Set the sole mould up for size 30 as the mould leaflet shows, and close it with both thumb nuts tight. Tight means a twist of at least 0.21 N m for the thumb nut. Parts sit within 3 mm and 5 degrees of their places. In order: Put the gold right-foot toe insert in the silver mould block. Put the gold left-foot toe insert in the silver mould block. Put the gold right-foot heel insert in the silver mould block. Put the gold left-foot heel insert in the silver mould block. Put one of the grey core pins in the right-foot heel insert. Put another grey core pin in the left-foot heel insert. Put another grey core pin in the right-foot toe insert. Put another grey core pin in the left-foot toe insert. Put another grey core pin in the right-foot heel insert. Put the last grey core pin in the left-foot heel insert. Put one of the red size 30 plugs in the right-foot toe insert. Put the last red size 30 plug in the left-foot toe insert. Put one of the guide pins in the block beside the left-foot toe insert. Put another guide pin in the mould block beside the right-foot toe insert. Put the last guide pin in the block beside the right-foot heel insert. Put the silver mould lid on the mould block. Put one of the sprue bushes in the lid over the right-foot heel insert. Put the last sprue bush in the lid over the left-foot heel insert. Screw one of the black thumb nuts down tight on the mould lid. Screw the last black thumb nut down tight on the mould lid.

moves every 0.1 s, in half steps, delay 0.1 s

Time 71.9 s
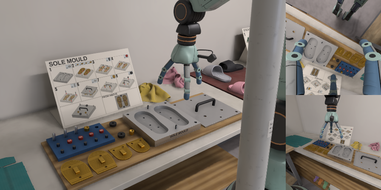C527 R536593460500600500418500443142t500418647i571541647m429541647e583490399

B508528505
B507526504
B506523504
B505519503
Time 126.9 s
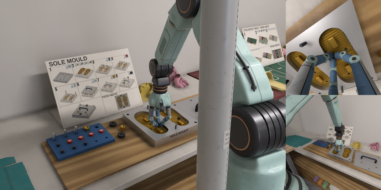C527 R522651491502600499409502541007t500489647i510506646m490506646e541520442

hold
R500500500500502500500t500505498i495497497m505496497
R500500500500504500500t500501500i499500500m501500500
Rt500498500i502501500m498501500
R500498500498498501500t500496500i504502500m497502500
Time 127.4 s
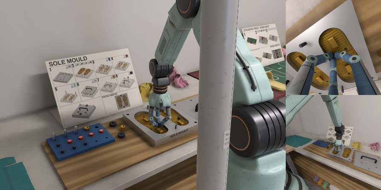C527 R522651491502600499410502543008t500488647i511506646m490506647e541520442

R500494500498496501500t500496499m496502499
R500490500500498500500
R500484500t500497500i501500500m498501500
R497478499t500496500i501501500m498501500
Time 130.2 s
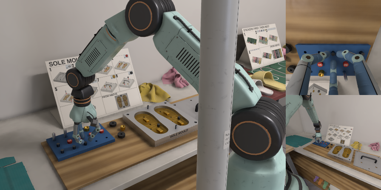C527 R451649456499600501400499490021t500481646i516509646m484509646e507529423

R500512500
R500506500t500504500
Rt500504500i496498500m504498500
Rt500504500i496498500
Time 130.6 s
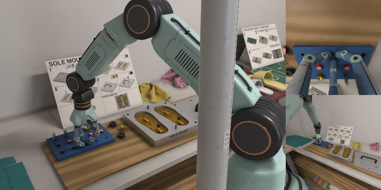C527 R451652456499600501400499490014t500485646i513507646m487508646e506531424

Rt500504500i496498500m504498500
Rt500501500i499500500m501500500
Rt500503498i495497497m504497497
R500496500t500506496i491495494m508495494
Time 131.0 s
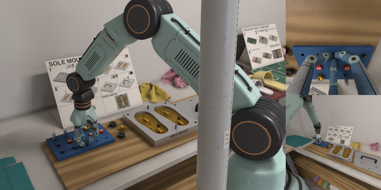C527 R451652456499600501400499490009t500487647i511506647m489507647e507531424

R500488500t500508495i489493493m511494493
R500480500t500508496i490494494m510495495
R503474501
R514470513
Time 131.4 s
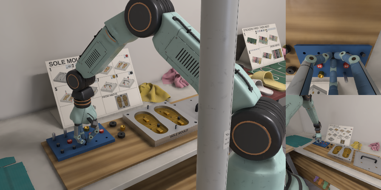C527 R451649456499600501400499490007t500488646i509506646m490506645e507530423

R530470529
R551476548
R571484563
R578490571499500498500
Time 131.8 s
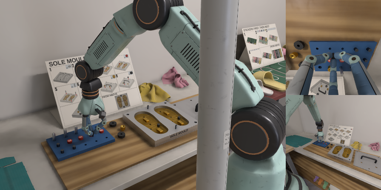C527 R459644464499600501401499490007t500488646i509506646m490506646e512525425

R580496570
R580500570
R578500571
R578500571
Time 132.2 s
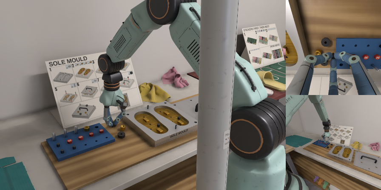C527 R477643479499600500400499490007t500488646i509506646m490506646e521523431

R578500571
R578500571
R580500570
R580500570
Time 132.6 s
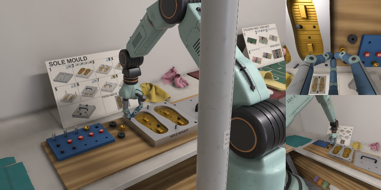C527 R494643495499600500400499490007t500488646i509506646m490506646e529524439

R580500570
R580502570
R578502569
R578504569
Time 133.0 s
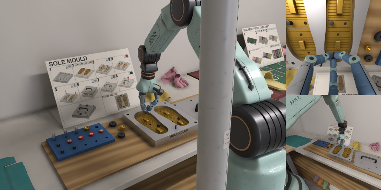C527 R511643510499600500401499490007t500488646i509506646m490506646e538527446

R571508563
R551512548
R532514530
R514510513
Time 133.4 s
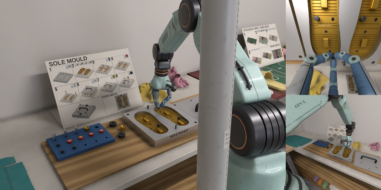C527 R525645522500600500401500490007t500488646i509506646m490506646e544532453

hold
R500500500
hold
hold
R498508501501500497500
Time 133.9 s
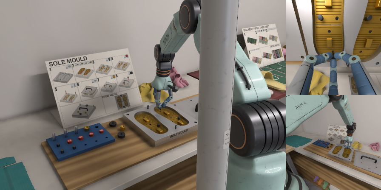C527 R526646523500600500401500490007t500488646i509506646m490506646e545534454

R498516501502500495500
R497516499500500496500
R499510498
R500510500i491493495m509494495
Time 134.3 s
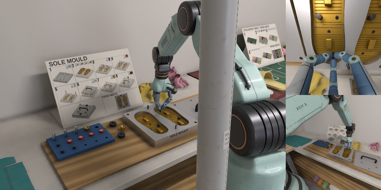C527 R525648523502600501401502490007t500488646i509506646m490506646e544535455

R500510500
R500512500
R500512500
hold
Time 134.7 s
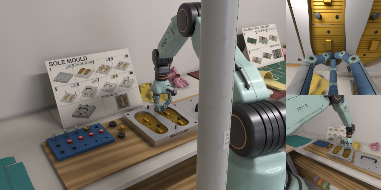C527 R525651523502600501401502490007t500488646i510505646m490505646e544537456

R500502500
hold
hold
R500500500500504500500t500504498i495497497m505497497
R500500500500506500500t500501500i499500500m501500500
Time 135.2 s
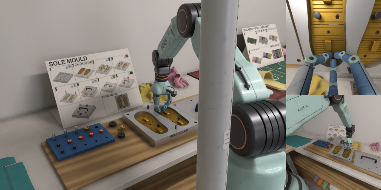C527 R525651523502600501400502490007t500488646i510505646m490505646e544537456

R500498500500502500500t500498500i502501500m498501500
R500498500500496500500t500496500i503502500m497502500
R500496500
R500492500
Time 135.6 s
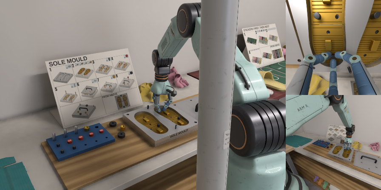C527 R525651523502600501400502491012t500485646i512507646m487507646e544537456

R500482500i503501500
R497476497t500498500i503502500m498501500
R486472487
R468470472m498502501
